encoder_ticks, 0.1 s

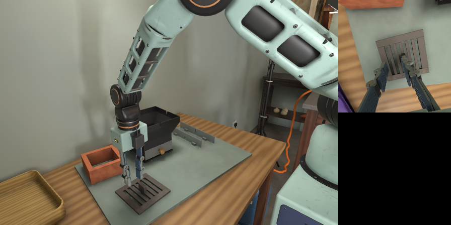R joints -47 49 -31 98 35 43 -4, 504 217 95, 1 0 -100, 5 -100 0, 34. Torso joints 423. Camera 20 502 528, 68 -64 -36, -69 -73 -2
1508,2609,1690,3159,2449,2535,1997,34,423

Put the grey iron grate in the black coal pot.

1523,2596,1690,3190,2446,2518,1979,34,423
